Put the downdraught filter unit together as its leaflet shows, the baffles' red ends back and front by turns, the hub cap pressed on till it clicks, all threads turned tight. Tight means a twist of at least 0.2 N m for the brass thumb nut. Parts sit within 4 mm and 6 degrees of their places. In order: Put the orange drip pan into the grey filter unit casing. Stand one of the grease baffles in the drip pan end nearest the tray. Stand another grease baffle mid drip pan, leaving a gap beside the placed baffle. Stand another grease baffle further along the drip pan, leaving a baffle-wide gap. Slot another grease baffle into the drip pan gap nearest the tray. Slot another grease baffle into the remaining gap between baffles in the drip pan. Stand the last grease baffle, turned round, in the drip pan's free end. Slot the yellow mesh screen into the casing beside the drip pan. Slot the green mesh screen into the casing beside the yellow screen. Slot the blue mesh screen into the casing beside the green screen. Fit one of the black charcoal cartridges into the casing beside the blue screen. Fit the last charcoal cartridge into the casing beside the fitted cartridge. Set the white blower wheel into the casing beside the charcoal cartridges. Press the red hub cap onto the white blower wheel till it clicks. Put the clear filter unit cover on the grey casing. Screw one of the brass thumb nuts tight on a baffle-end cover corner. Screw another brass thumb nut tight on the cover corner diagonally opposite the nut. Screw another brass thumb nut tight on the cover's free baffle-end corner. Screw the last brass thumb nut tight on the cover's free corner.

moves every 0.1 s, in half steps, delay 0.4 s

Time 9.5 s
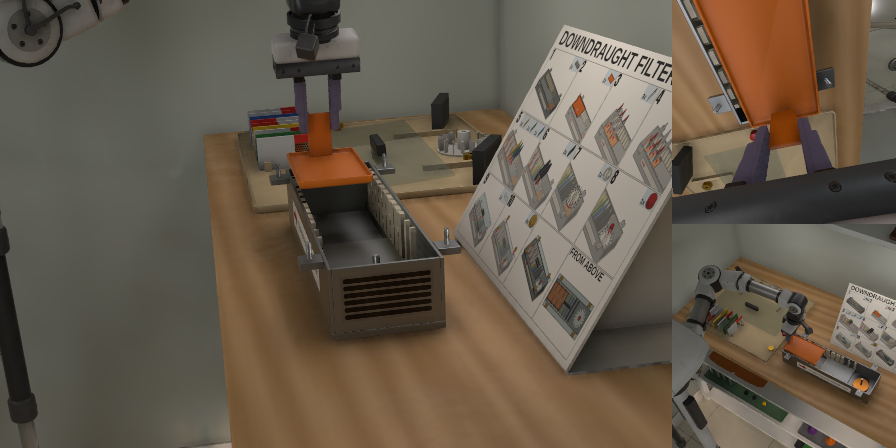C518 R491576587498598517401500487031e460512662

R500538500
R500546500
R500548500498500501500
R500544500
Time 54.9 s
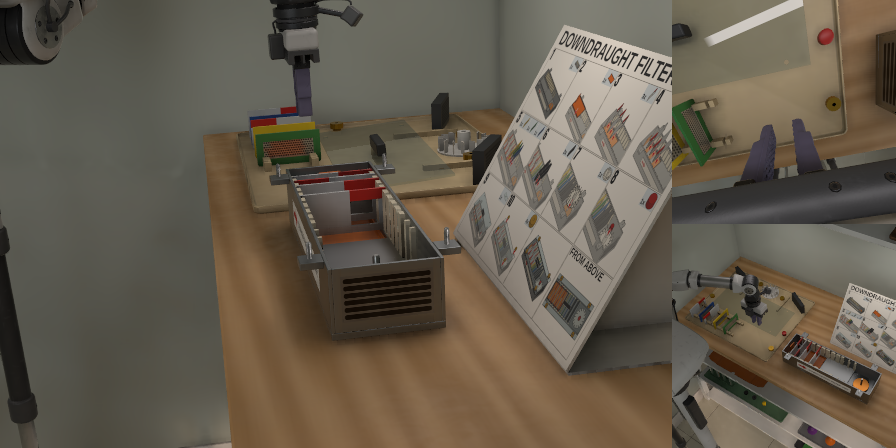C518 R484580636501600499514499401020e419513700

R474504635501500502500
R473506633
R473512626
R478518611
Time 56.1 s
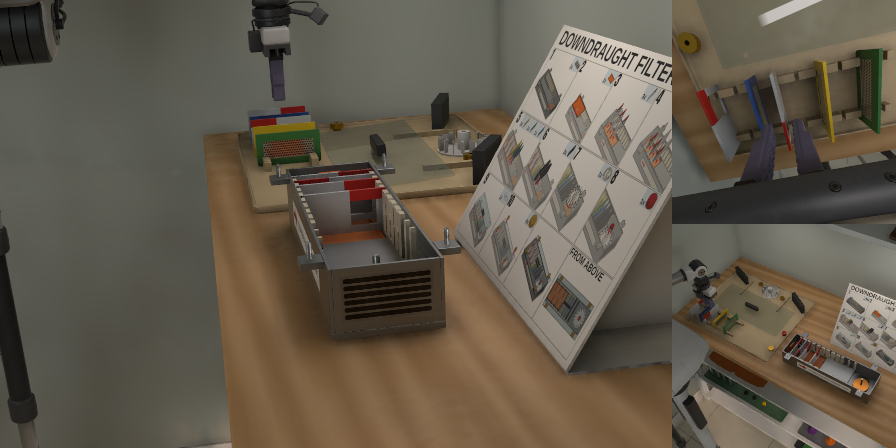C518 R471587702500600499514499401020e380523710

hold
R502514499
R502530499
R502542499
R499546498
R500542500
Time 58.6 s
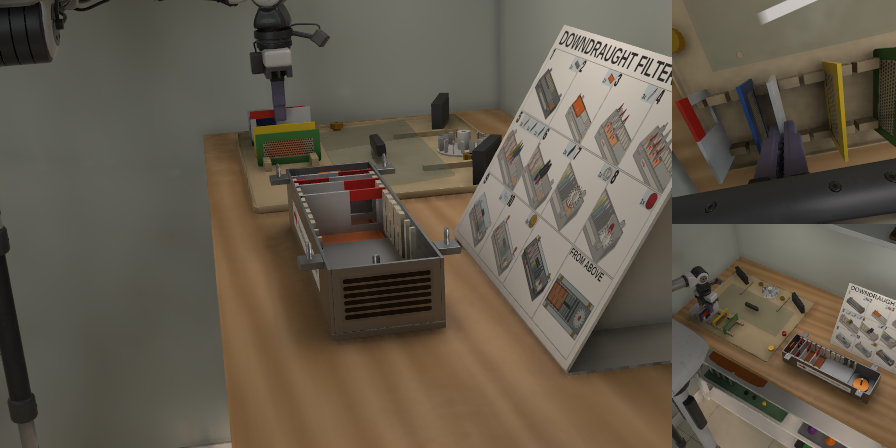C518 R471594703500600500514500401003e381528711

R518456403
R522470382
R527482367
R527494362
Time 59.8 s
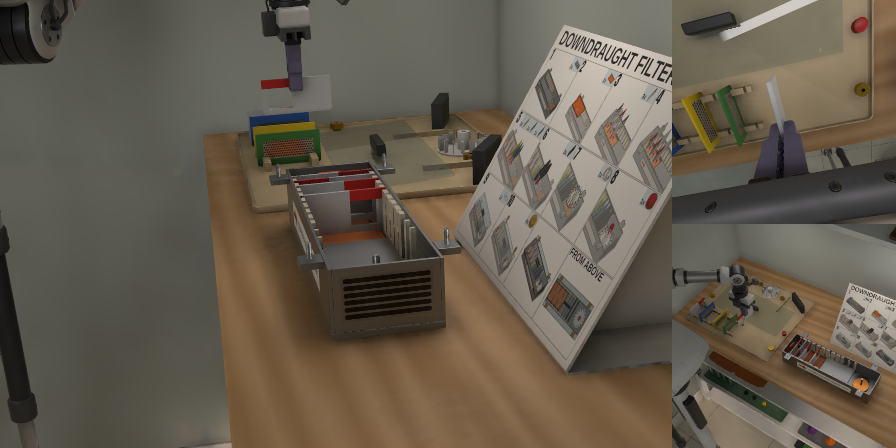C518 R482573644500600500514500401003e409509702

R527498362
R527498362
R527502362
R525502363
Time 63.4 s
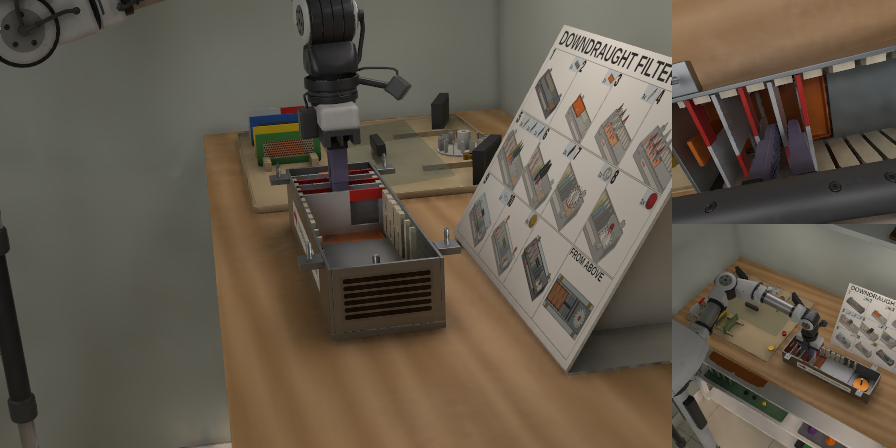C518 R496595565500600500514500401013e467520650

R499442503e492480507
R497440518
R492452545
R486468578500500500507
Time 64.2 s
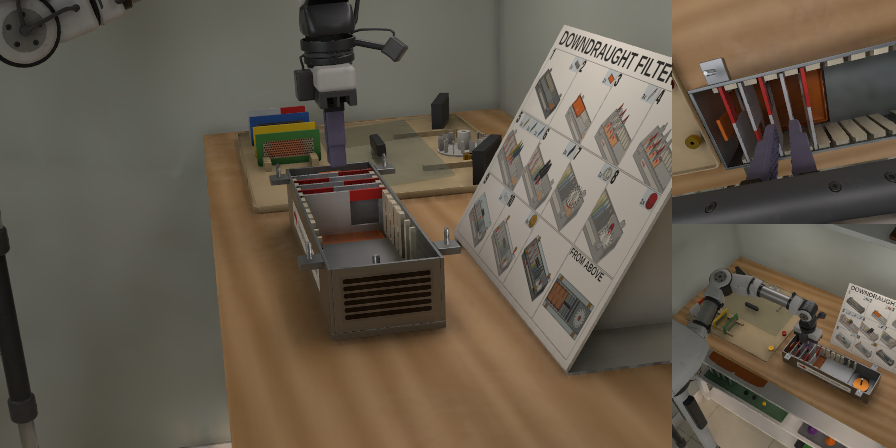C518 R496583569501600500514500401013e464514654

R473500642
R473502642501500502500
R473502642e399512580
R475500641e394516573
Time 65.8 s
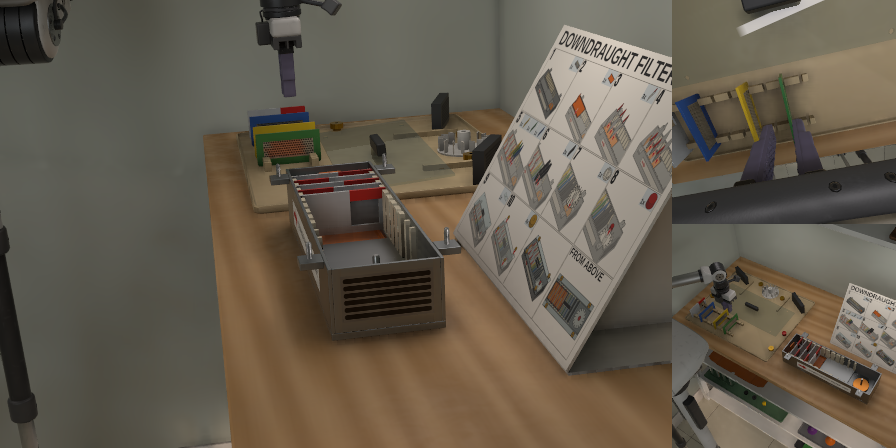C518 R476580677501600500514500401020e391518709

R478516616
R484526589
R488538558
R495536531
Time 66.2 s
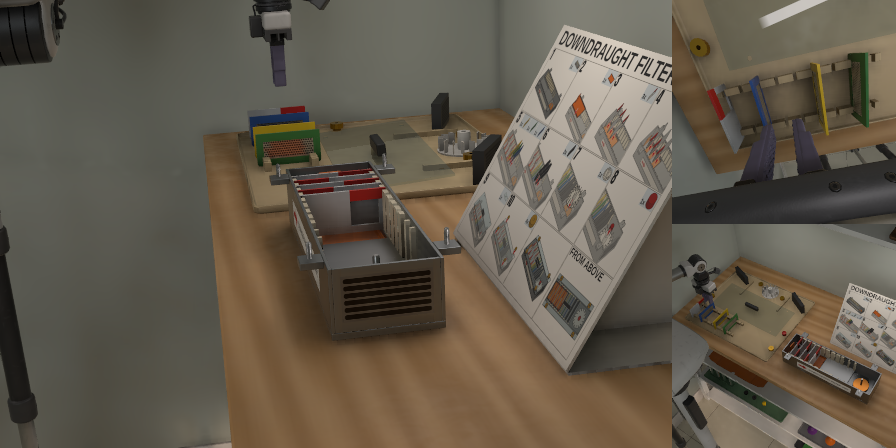C518 R471580705500600499513499401020e381522710

R500522512
hold
hold
hold
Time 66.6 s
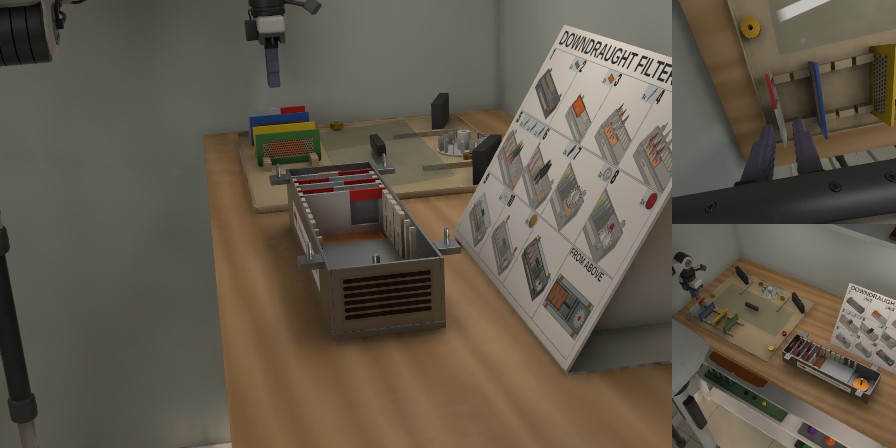C518 R468585724500600499514499401020e378525710

R500500500
R500502500
R500514500
R499528498
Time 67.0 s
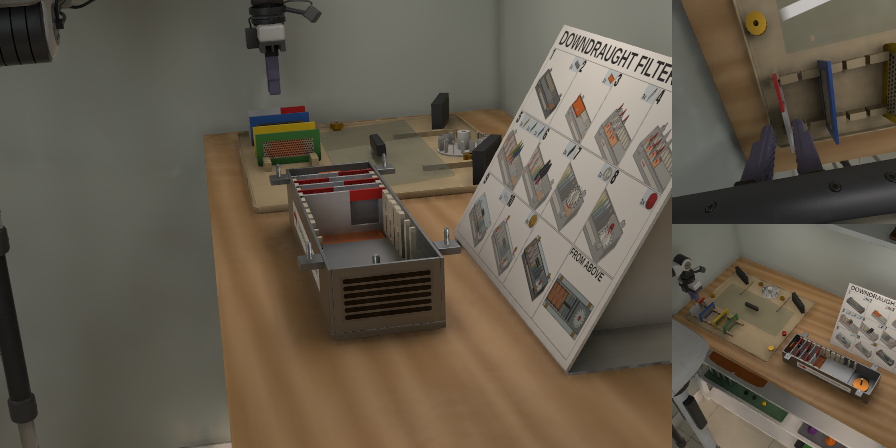C518 R468588726500600500513500401020e378527710

R501542497
R502548499
R500544500
R500534500
R500520500
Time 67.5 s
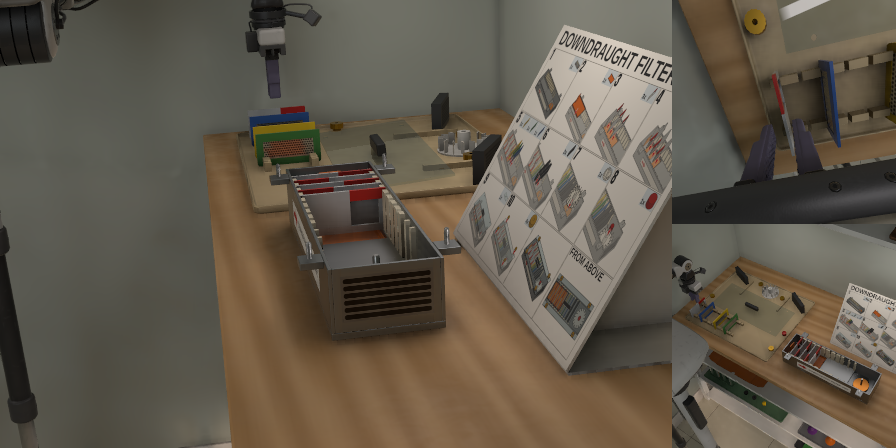C518 R468590726500600500514500401020e378528710

hold
hold
hold
R500500500500500500480
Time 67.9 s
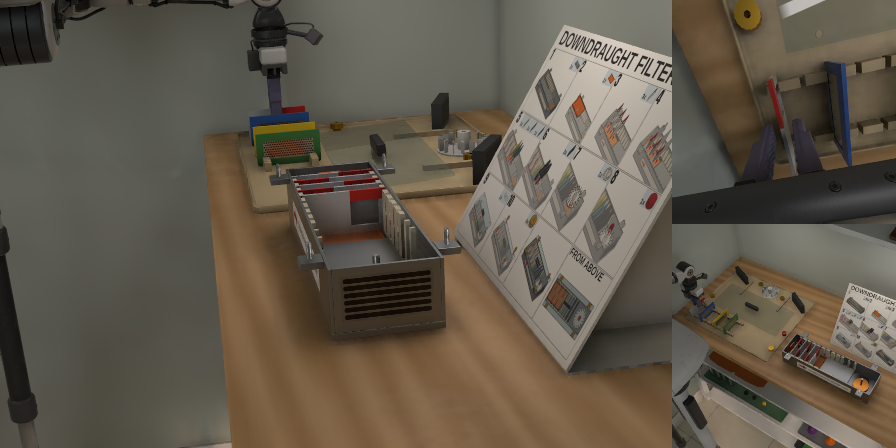C518 R468599726500600500514500401020e378532711

hold
hold
hold
hold
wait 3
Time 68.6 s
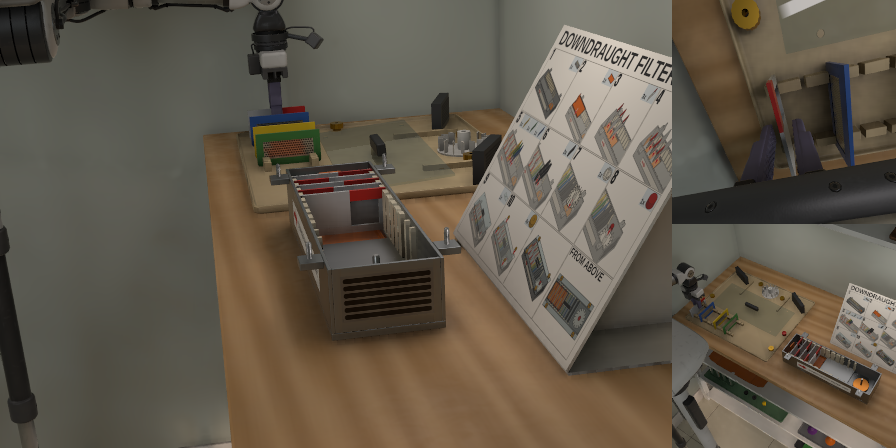C518 R468600726500600500514500401015e379533711

R500492500
R500476500
R499452498
R500426496
R502414485
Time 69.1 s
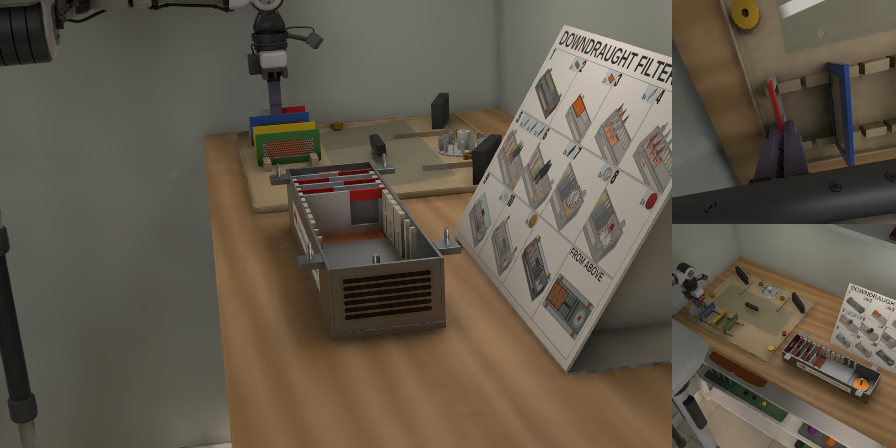C518 R468600726500600500514500401003e379533711

R507412465
R512426439500512500500
R517442413500534500500
R520462390498556501500
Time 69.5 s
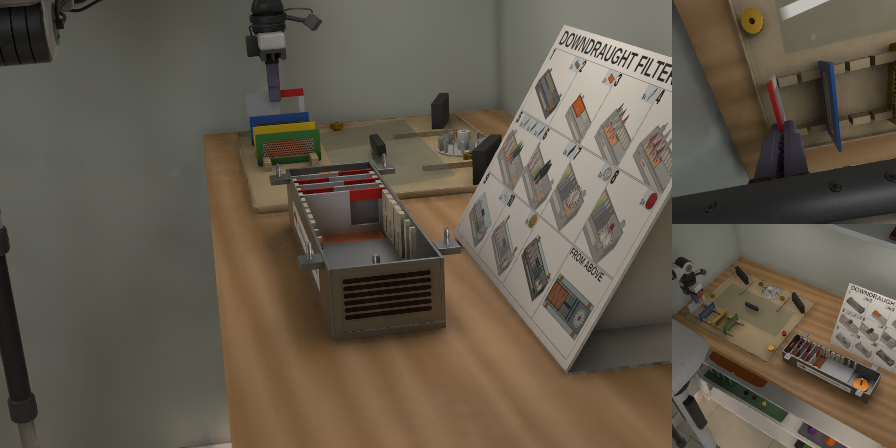C518 R468589725500600500514500401003e378528710

R524476373498570501500e531496500
R525488363500578500500e540504501
R525496359500580500500
R525500359500580500500
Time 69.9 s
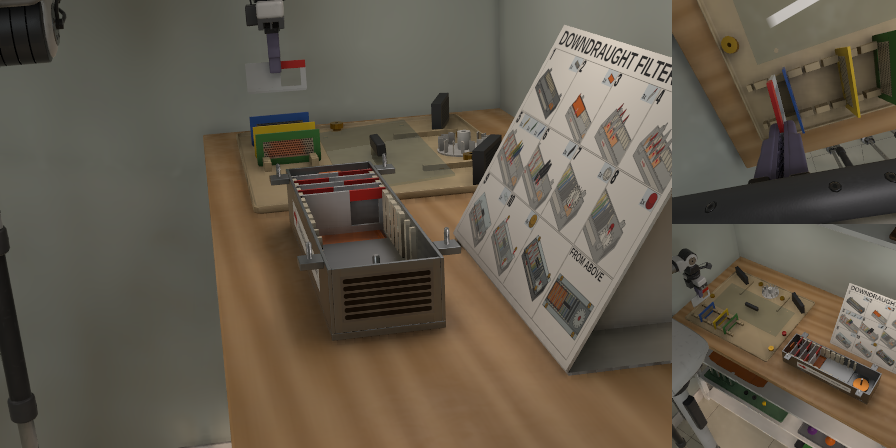C518 R470575712501600500499500400003e379520709

R526502361498580501500
R528502360498580501500
R525500359498580501500
R525500359500580500500
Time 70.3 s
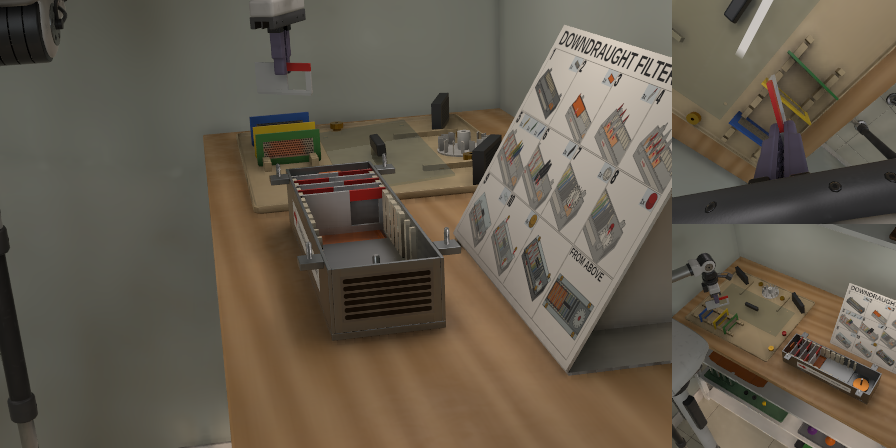C518 R475573684500600501448501415003e386520709

R525500359500578500500
R528500360500578500500
R527500358498580501500
R526500361498580501500
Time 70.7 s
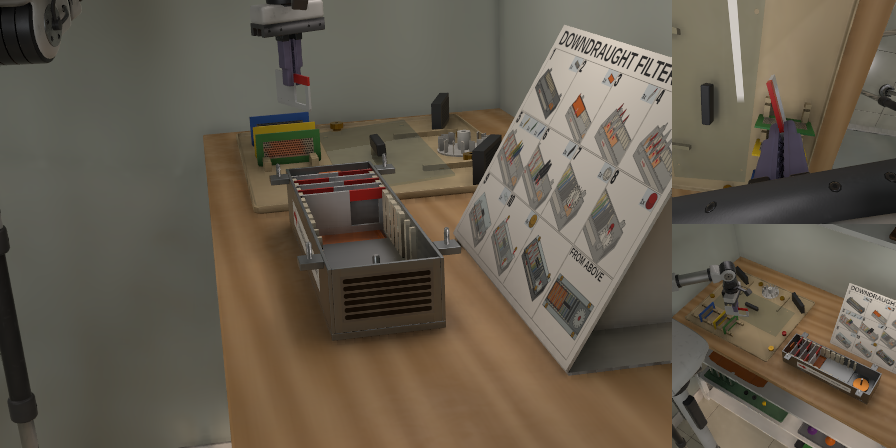C518 R480573656500600500410500456003e402520707

R526500361500578500500
R526500361499578498500
R525498359499580498500
R525500359500580500500
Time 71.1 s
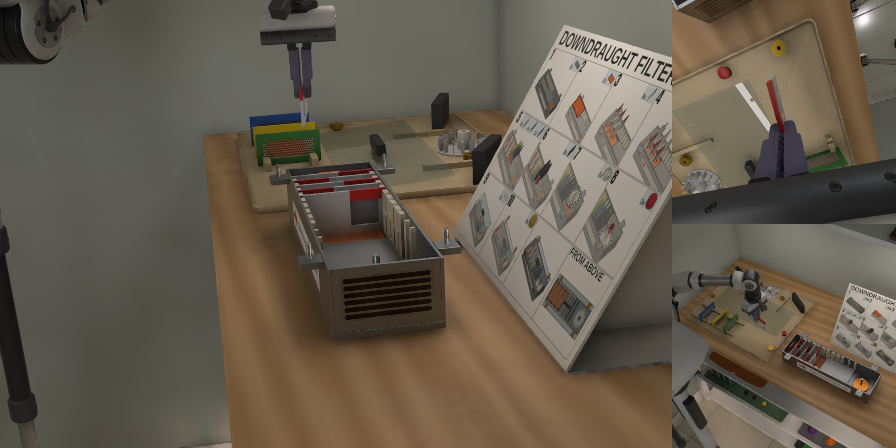C518 R485573628500600500400500510003e425520699

R525500359500578500500
R526502361500578500500
R526502361499580498500
R525504366499572498500
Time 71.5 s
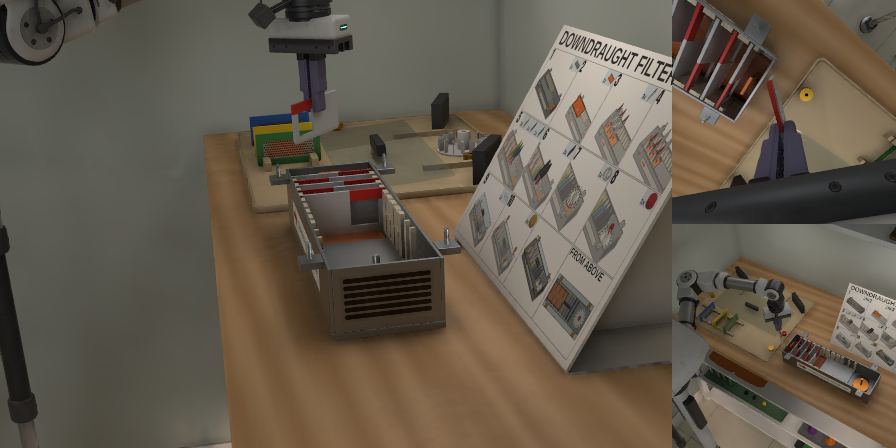C518 R490573600500600500421500561003e447521683

R523510379499558498500
R519518404499538498500
R514528433
R508526463
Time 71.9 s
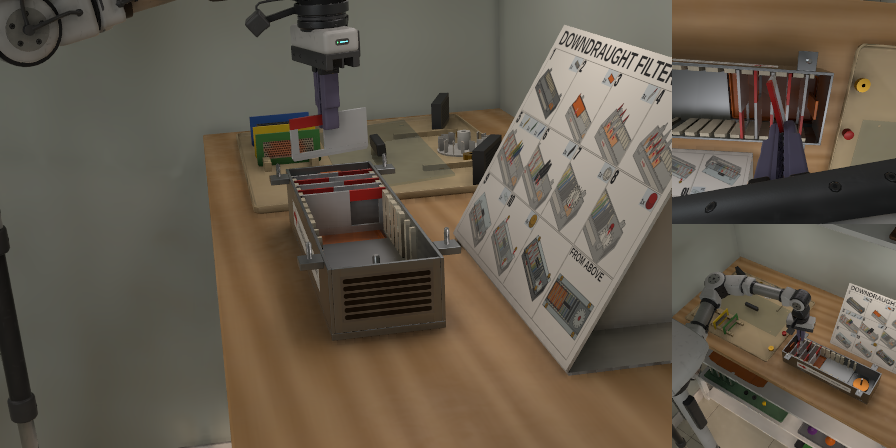C518 R494573572500600501465499594003e463522660

R503518486
hold
hold
hold
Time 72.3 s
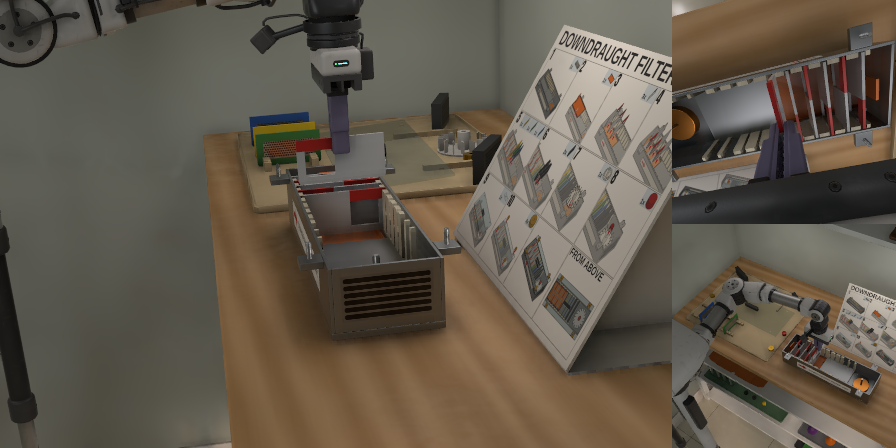C518 R498578554500600500487500599003e471525641

hold
R502504499499500503500
R503508501
R501514502
R501518502
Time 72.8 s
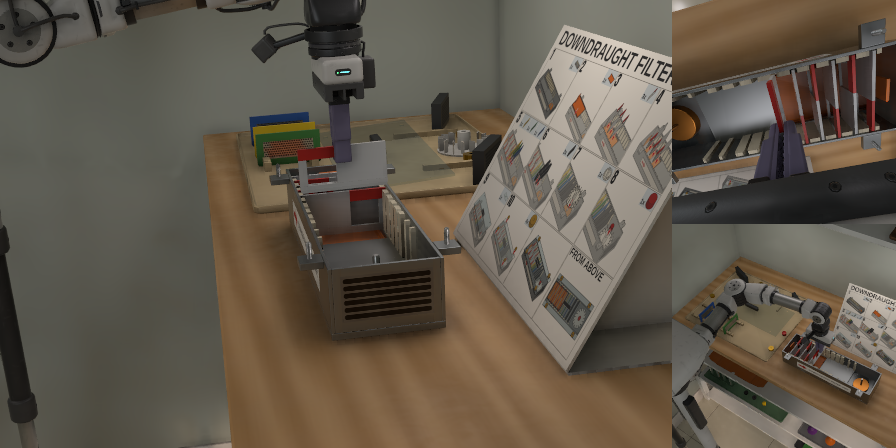C518 R498579553500600500486500599003e471526640

R500522500
R500526500
R500536500e503526501
R500544500
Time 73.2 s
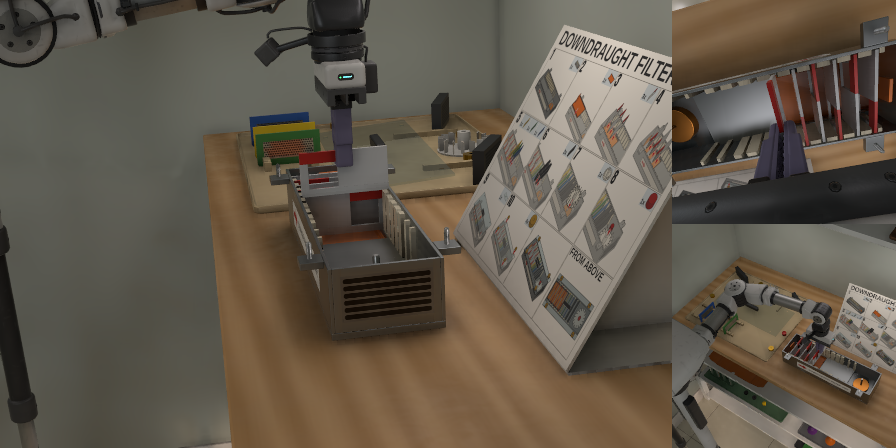C518 R498581553499600500486500599003e471527640

R500544500
R500538500
R500530500
R500522500
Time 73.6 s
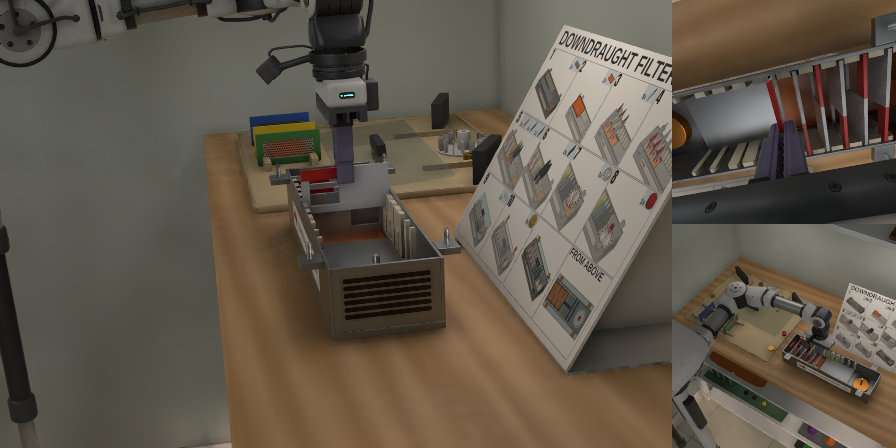C518 R498587553499600500486500599003e471530640

hold
hold
R500500500
hold
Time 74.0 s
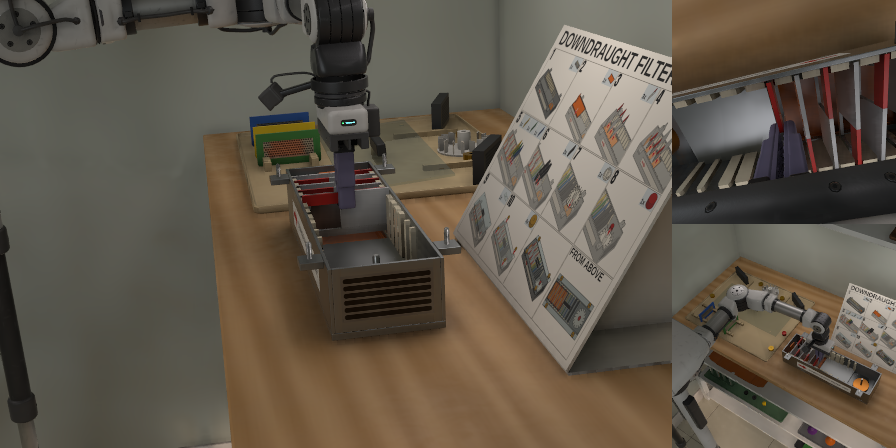C518 R498594553499600500486500599003e472534640

hold
R500500500500500500510
hold
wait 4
R500492500
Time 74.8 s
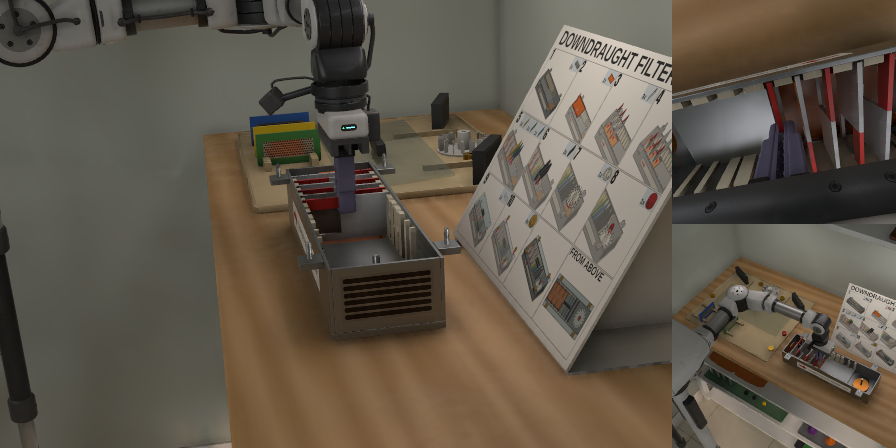C518 R498595553499600500486500599003e472535640

R500478500
R500458500
R499442503
R497440518
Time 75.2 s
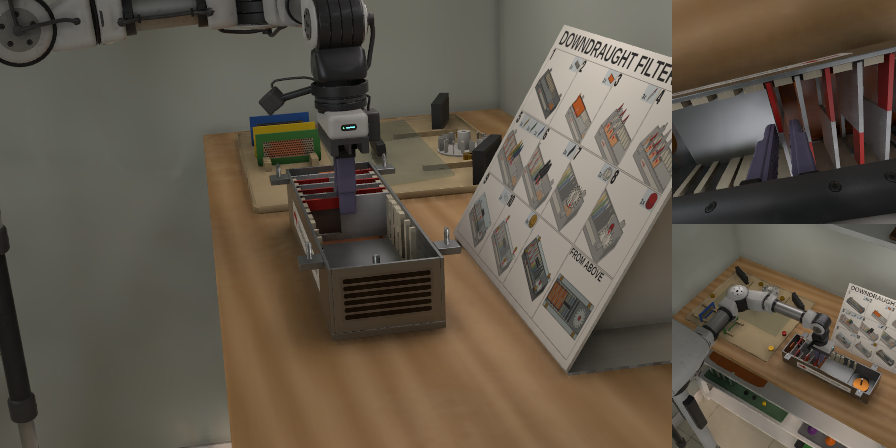C518 R498595553499600500486500599013e472535640

R490452546
R486468581500500500507
R479480608
R477488628
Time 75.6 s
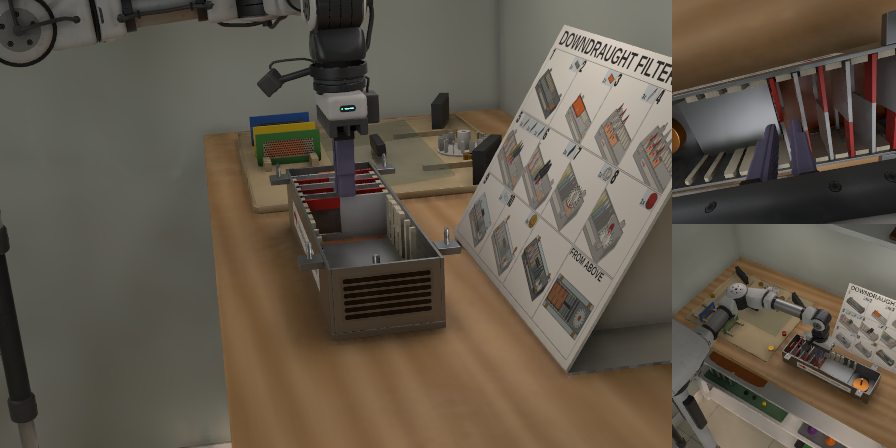C518 R498588553499600500486500599013e472531640

R473496638
R473500642
R472500643
R472500643e409516608
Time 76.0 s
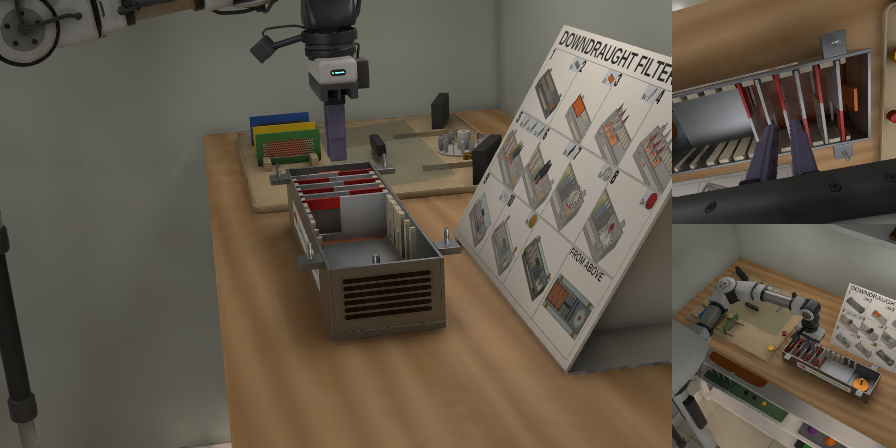C518 R495581567500600499486500599020e467527654

R472500643
R472502643503500501500
R472502643
R472500643
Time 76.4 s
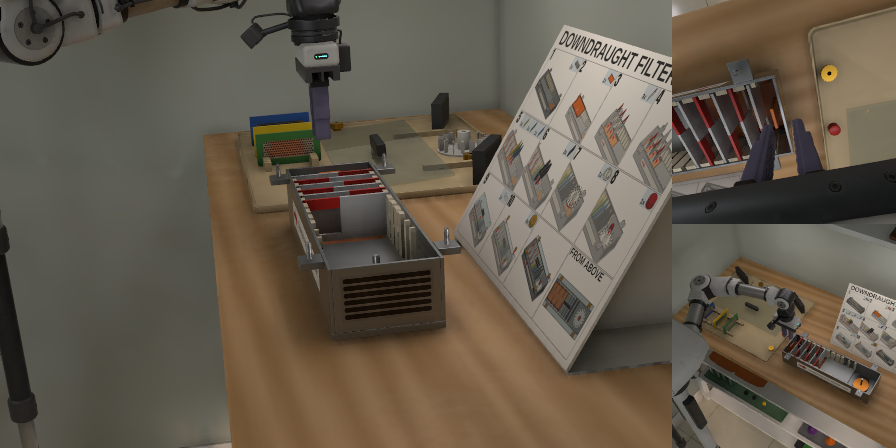C518 R490580595500600499486501599020e453528678

R473500642
R473500642
R473500642
R472502643
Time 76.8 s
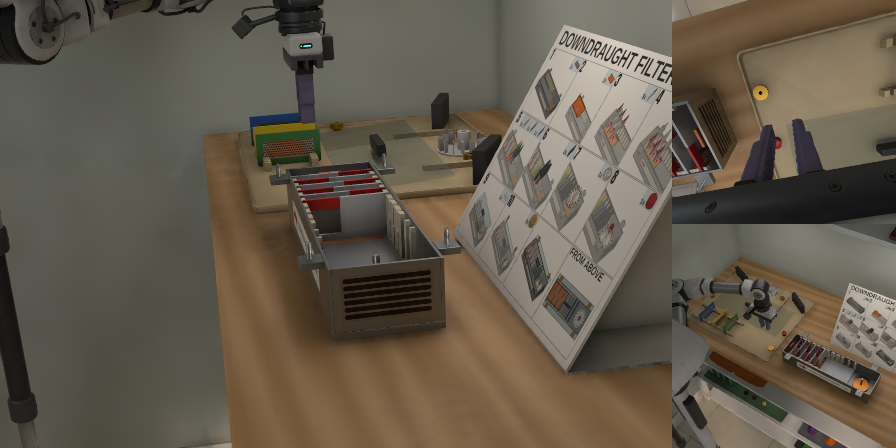C518 R485580624500600500486500599020e432531697

R472504643
R473510633
R477518617
R482528590e449524505
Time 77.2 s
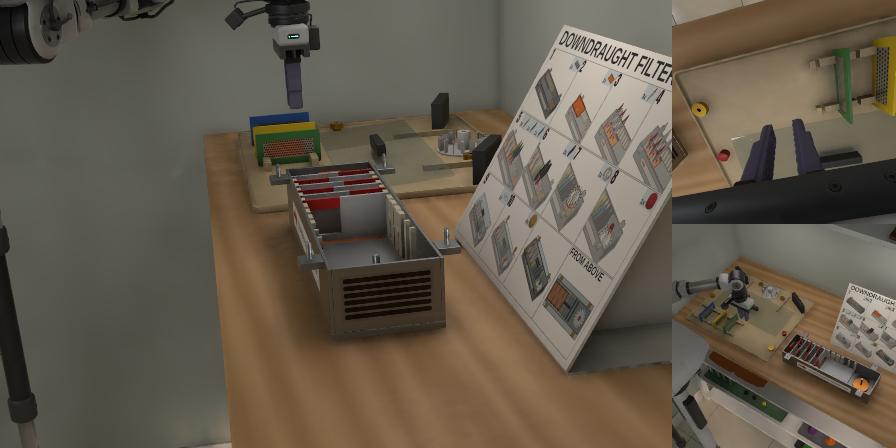C518 R480580652500600500486500599020e409533708

R489538560
R495536531
R500522512
hold
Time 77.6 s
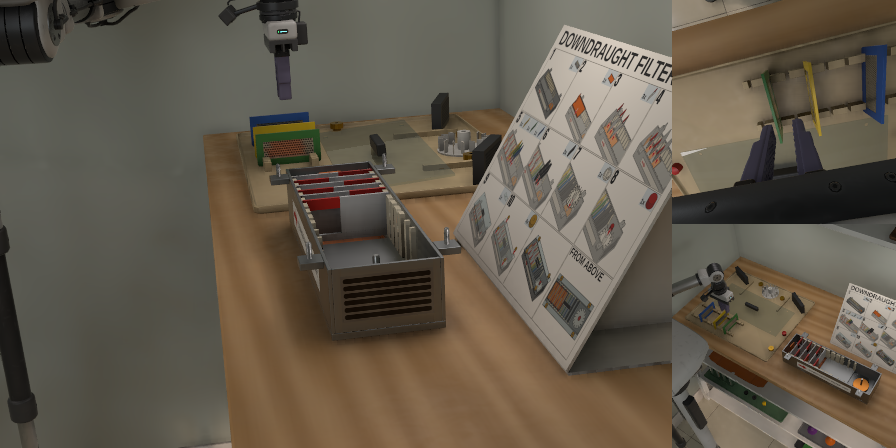C518 R474582679500600499486500599020e391536711

R500500500
hold
hold
R500514500
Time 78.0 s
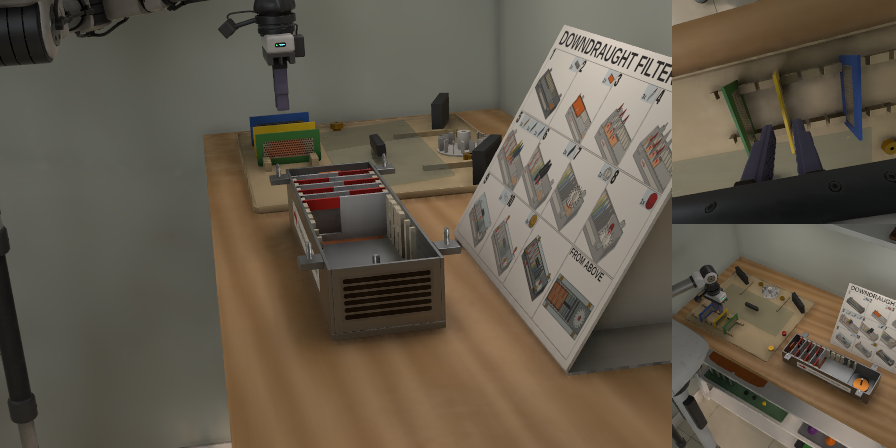C518 R473588687500600500486500599020e386540711

R500528500500502500500
R500542500
R500546500
R498544501
R498534501
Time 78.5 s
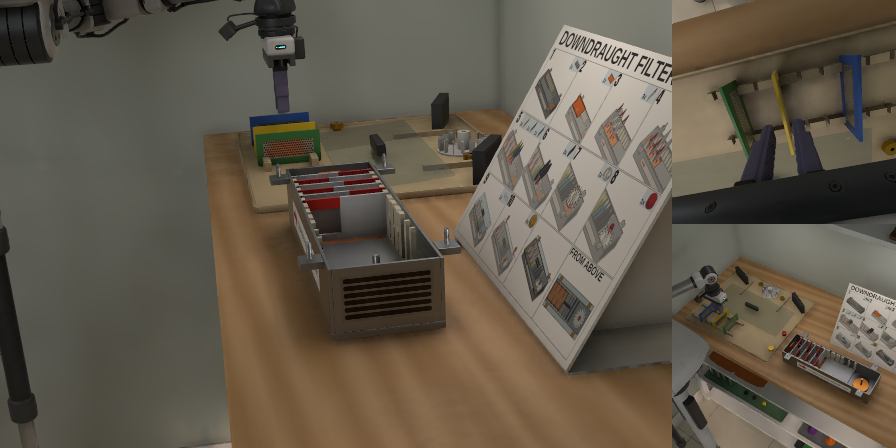C518 R473590687500600500486500599020e386540711

R500518500
R500506500
hold
hold
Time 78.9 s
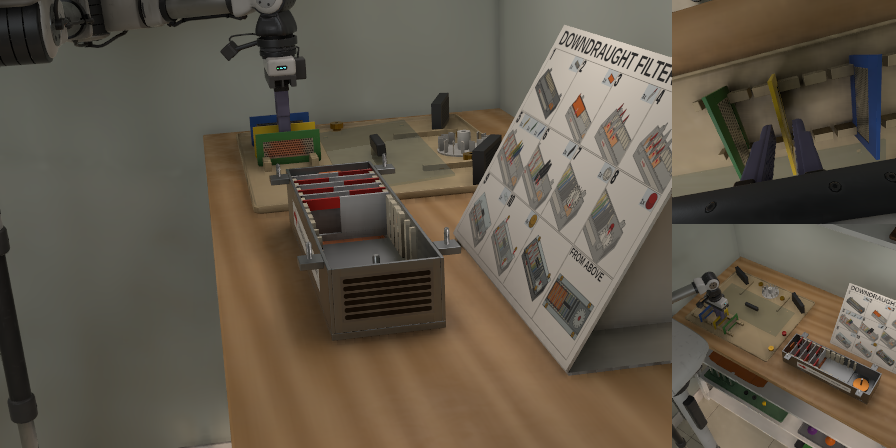C518 R473598687500600500487500599020e386545711

R500500500500500500480
hold
hold
hold
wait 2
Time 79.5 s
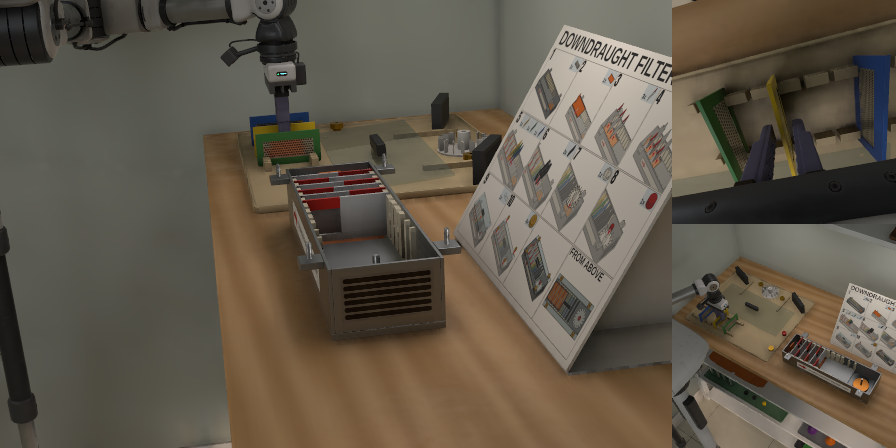C518 R473600687500600500487500599020e385546711

R500492500
R500478500
R500456500
R501432497
R503418486
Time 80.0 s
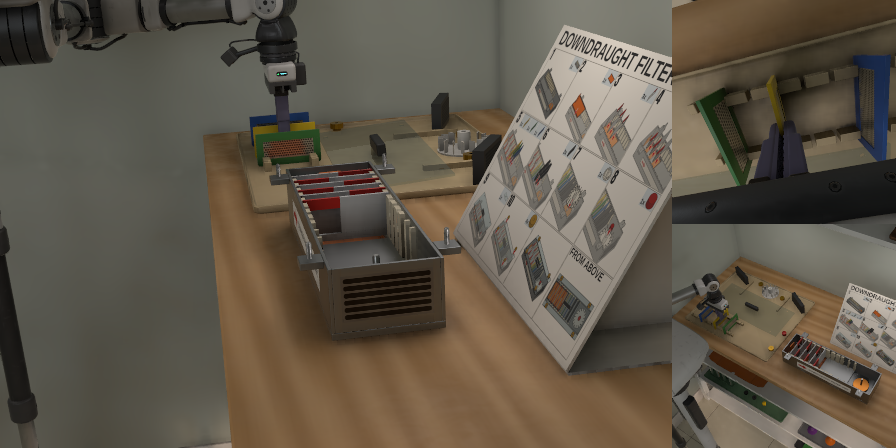C518 R473600687500600500487500599003e385546711

R506416471e521464499
R510426447e531460498
R515440423e538434493
R520456397e552430490
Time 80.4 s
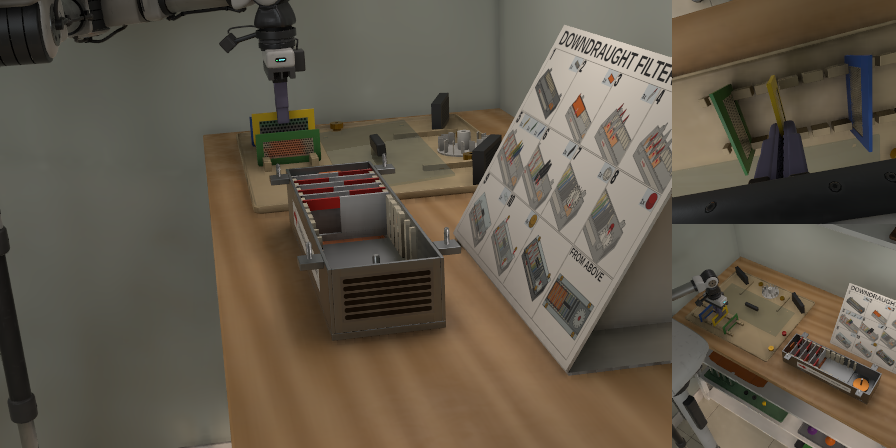C518 R473592687500600500487500599003e386542711

R525472378e571452486
R526486365e591478480
R529494361e598482474
R528498360
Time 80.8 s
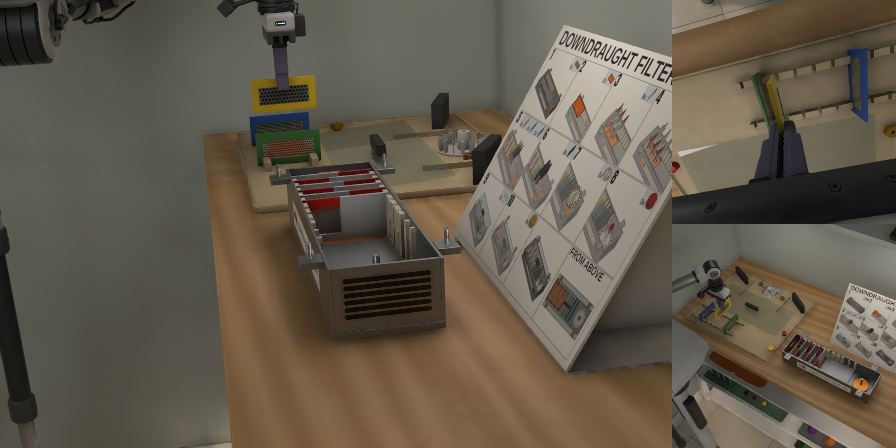C518 R475577678500600500487500599003e391532711

R527500358
R526500361
R526500361
R526500361
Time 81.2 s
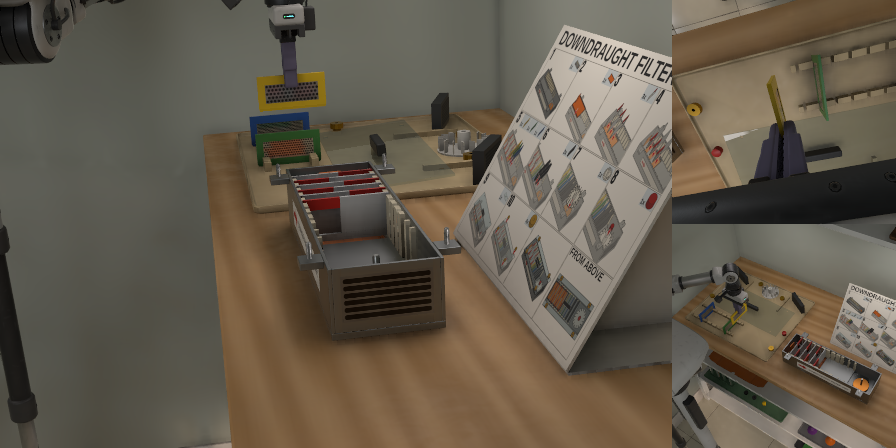C518 R480573652500600501487499599003e408524707

R528500360
R528500360
R528500360
R526500361
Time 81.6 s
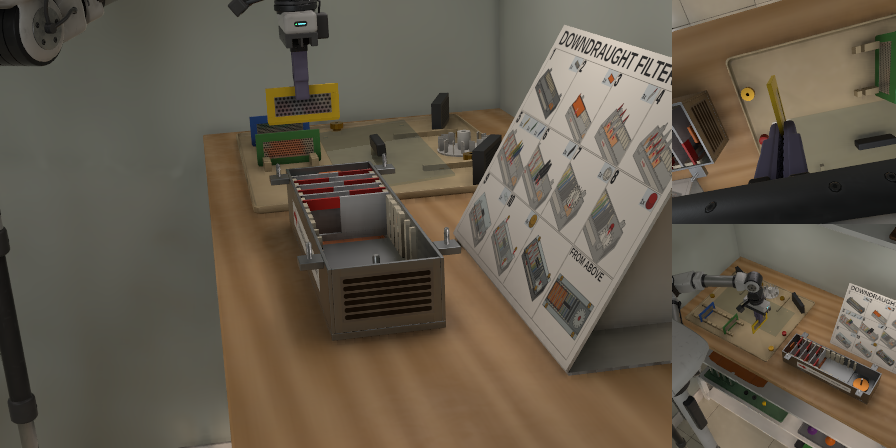C518 R485573624499600501487499599003e430520696

R527500362
R527500362
R528502360497498499500
R526506368
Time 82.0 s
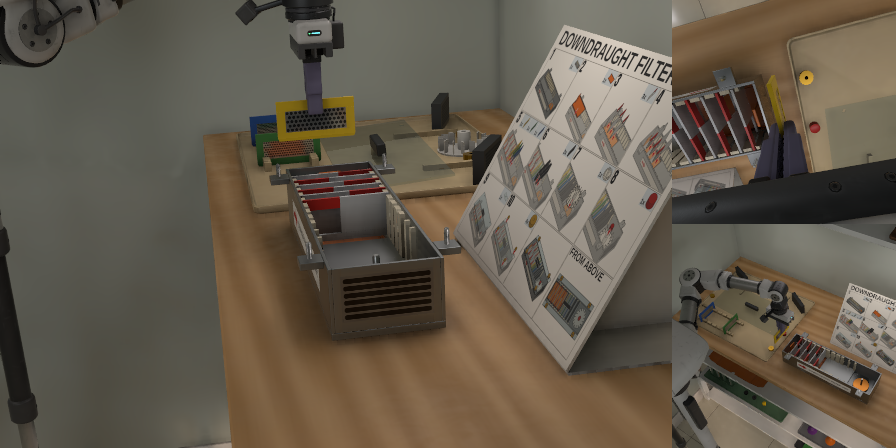C518 R490573596499600501487499599003e451517677

R525512382
R520520409
R514528438
R508528467
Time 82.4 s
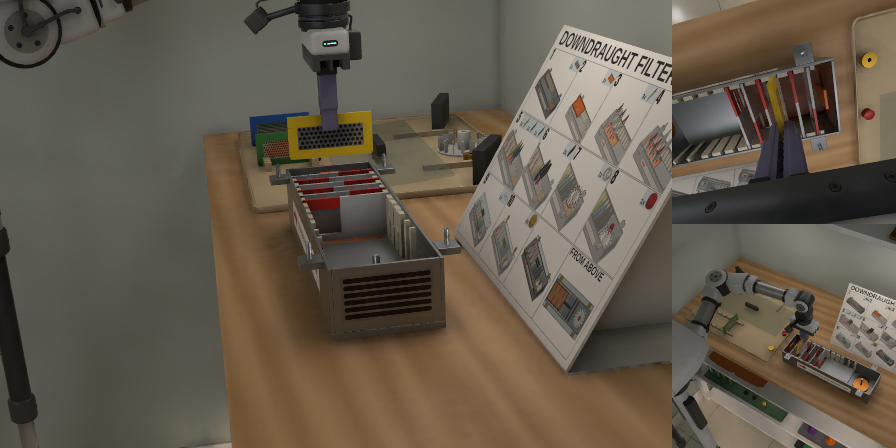C518 R495573568499600501487499599003e465517653

R504516488
R502506499
hold
hold
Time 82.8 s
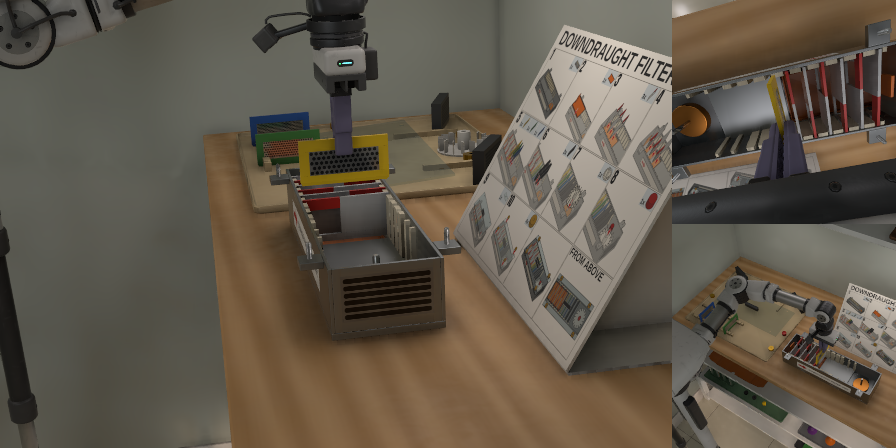C518 R498577548499600500486500599003e471519634

hold
R500490500
R500480500
R503470501499502503500
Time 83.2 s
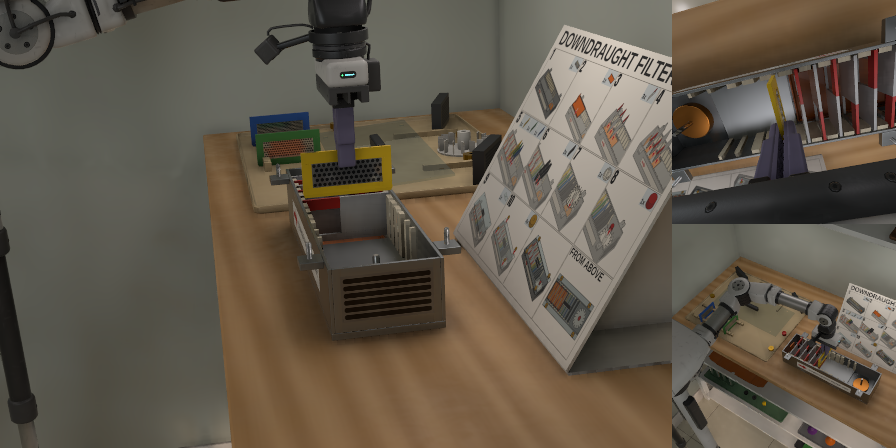C518 R499579547499600500486500599003e471521633

R504472502500502507500
R505484501498500513500
R505502501499500514500
R504524500
R503534501
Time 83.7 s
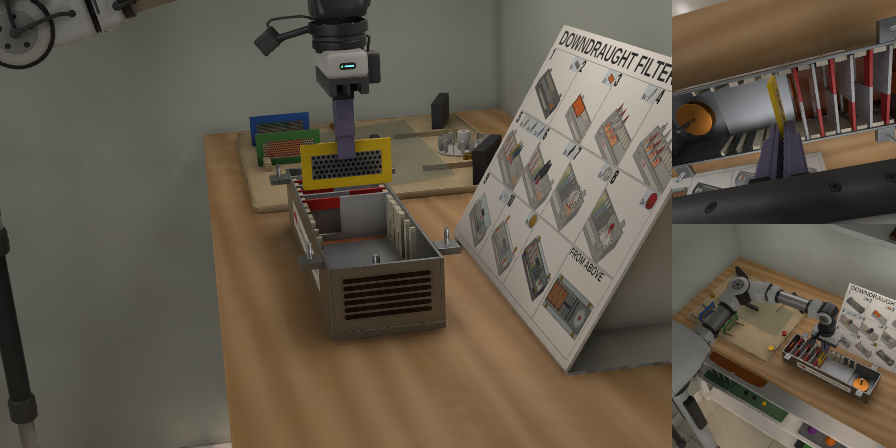C518 R499576547499600500486500599003e471519633

R501528502
R500512500
hold
R500500500
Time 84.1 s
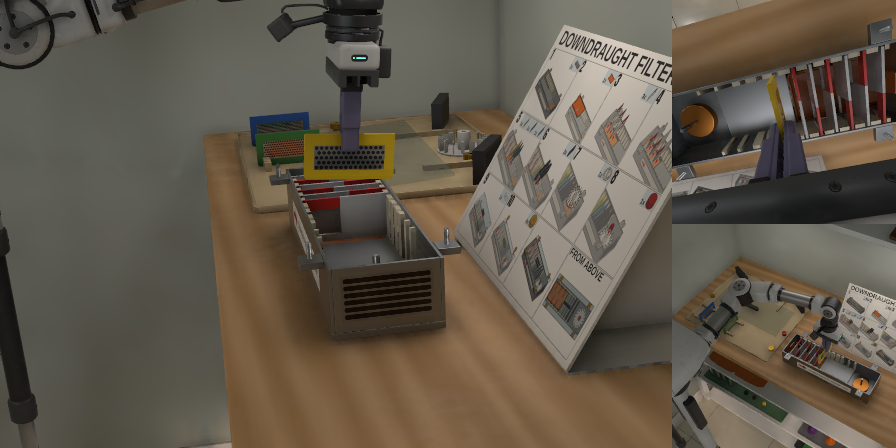C518 R500575547491600499487500599003e471521632

hold
hold
R497500499501500497500
R495502499502500492500
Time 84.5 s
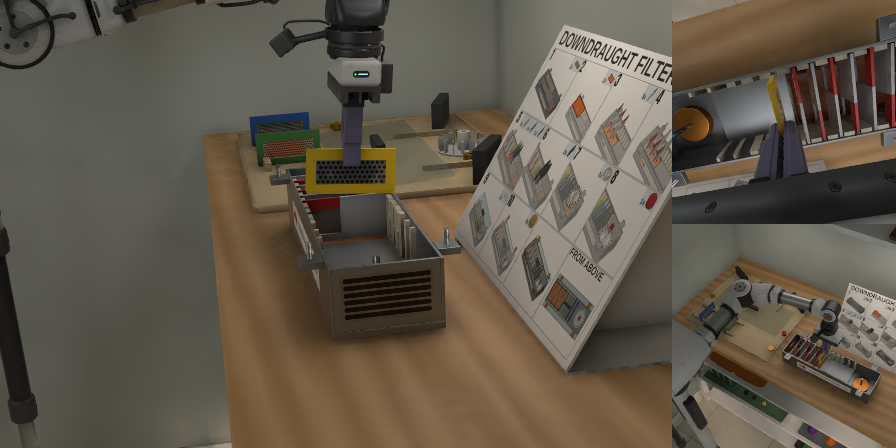C518 R500579547491600499487500599003e472523632

R493502500502500487500
R493504500502498487500
R495508499501498490500
R497514499
R500518500
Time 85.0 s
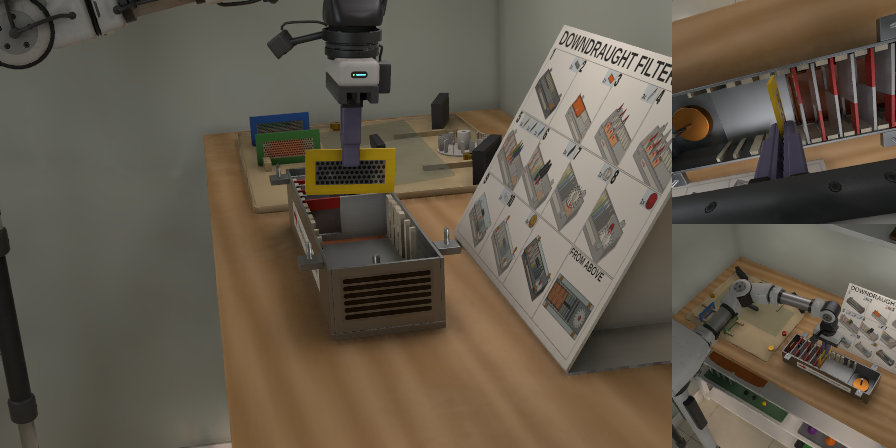C518 R500579547493600500487499599003e472522632

R500522500
R500532500
R500542500
R500548500
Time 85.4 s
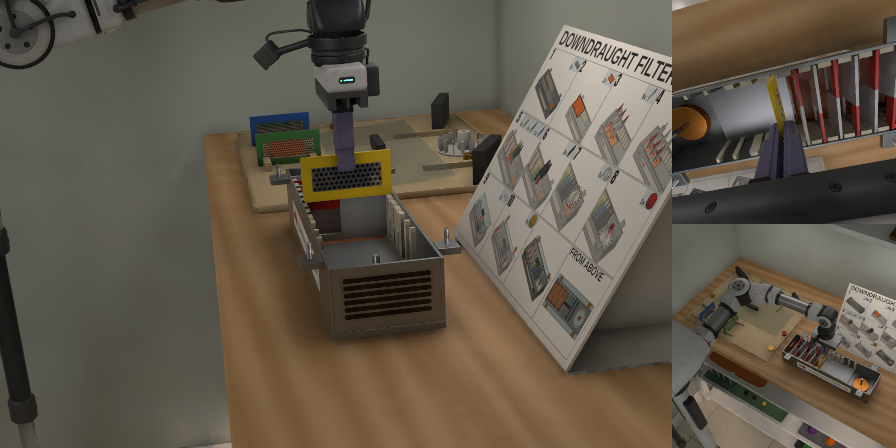C518 R499581547500600501486499599003e471521633

R500544500
R500534500
R500524500
hold
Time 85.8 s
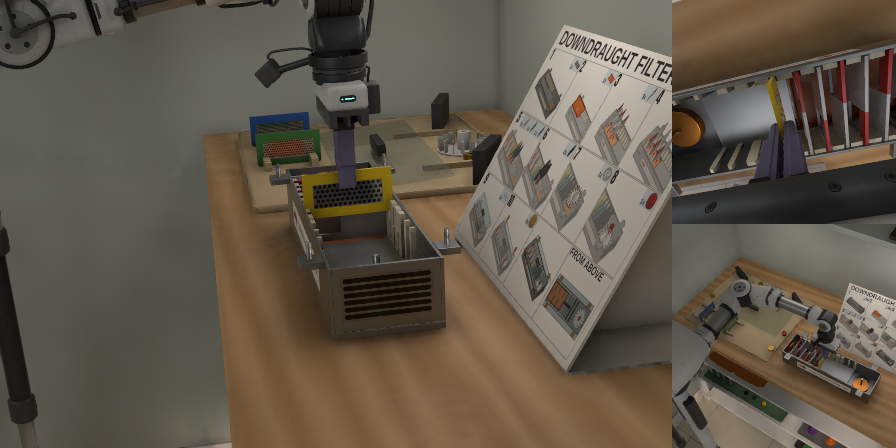C518 R499587547500600500486500599003e472524633

hold
hold
R500500500
R500502500
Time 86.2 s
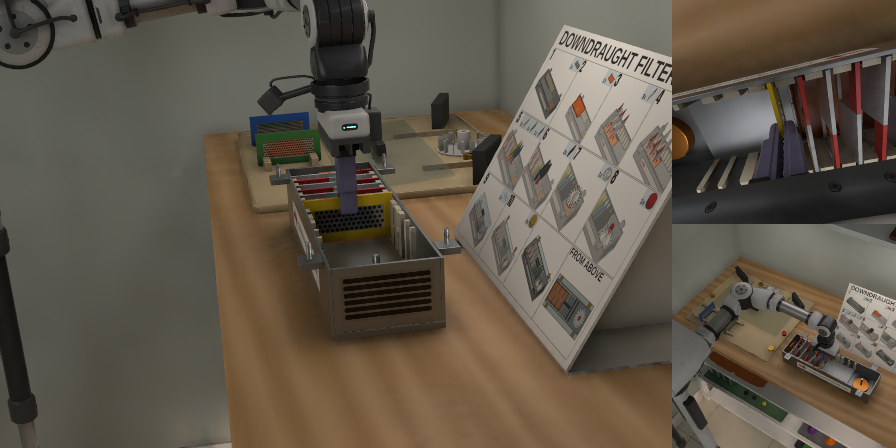C518 R499594547500600501486500599003e472528633

R500506500
R501506502
R501506502
hold
hold
